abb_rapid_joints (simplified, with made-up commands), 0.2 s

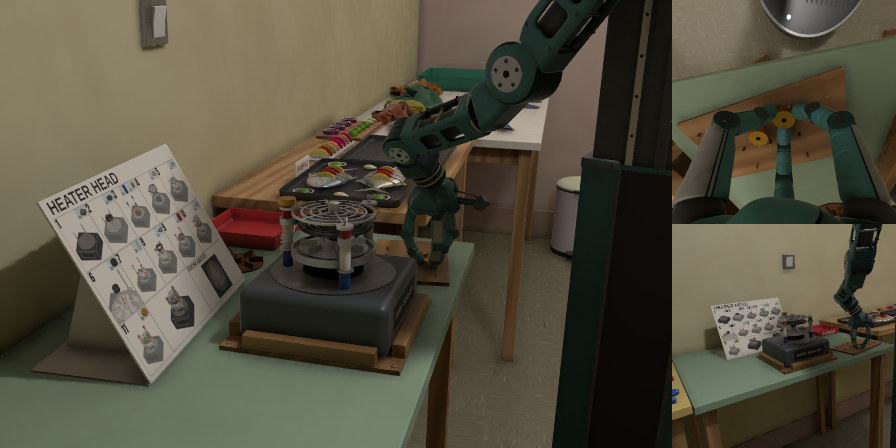R joints 104 29 37 -40 -78 -67, -86 -380 23, 0 0 -100, 91 -41 0, 21, tips 0 -18 152, 17 10 152, -16 9 152. Torso joints 839. Base. Camera 1165 191 517, -81 -51 -30, -53 85 1
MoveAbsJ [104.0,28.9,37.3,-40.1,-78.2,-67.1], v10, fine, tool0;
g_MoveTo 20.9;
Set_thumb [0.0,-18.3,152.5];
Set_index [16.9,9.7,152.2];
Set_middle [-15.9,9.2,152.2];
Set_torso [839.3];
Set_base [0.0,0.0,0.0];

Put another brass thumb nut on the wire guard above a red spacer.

MoveAbsJ [104.0,27.9,40.4,-39.8,-79.8,-68.5], v80, fine, tool0;
g_MoveTo 5.2;
Set_thumb [0.0,-7.6,146.8];
Set_index [4.4,2.0,144.6];
Set_middle [-2.7,1.7,145.4];
Set_base [-0.1,0.0,0.0];
